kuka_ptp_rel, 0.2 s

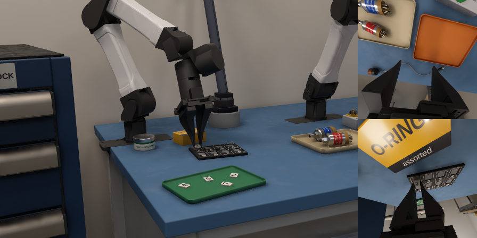R joints 40 -26 147 37 107 42, 231 -185 26, 45 0 -89, 9 100 5, 14. L joints 0 27 73 83 88 0, 397 294 117, -4 -3 -100, 0 100 -3, 75. Camera 1193 -560 310, -92 32 -21, 33 94 -4

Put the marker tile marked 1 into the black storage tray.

R: PTP_REL {A1 0.00, A2 0.72, A3 0.00, A4 0.00, A5 0.00, A6 0.00}
R: GRIP(12.5)
